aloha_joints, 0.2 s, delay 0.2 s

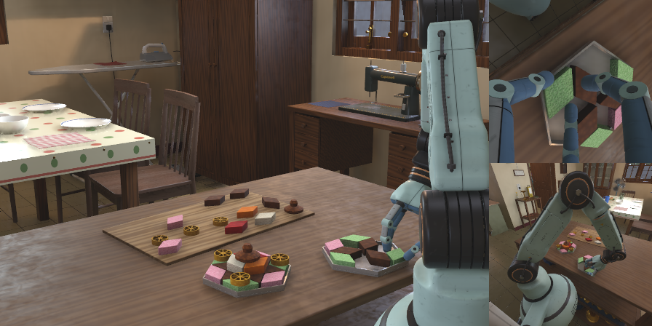R joints 156 41 116 27 60 -98, -329 -218 38, 47 -16 -87, 13 -96 25, 41, tips 0 -31 146, 19 12 144, -28 17 147. Torso joints 154. Base. Camera 846 243 551, -78 -57 -25, -59 81 -1
[2.731, 0.717, 2.021, 0.478, 1.052, -1.718, 0.29, 0.000, -0.031, 0.146, 0.019, 0.012, 0.144, -0.028, 0.017, 0.147, 0.154, 0.000, 0.000, 0.000]

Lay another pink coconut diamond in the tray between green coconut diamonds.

[2.636, 0.655, 1.989, 0.463, 1.079, -1.604, 0.42, 0.000, -0.038, 0.146, 0.031, 0.018, 0.146, -0.033, 0.019, 0.147, 0.154, 0.000, 0.000, 0.000]
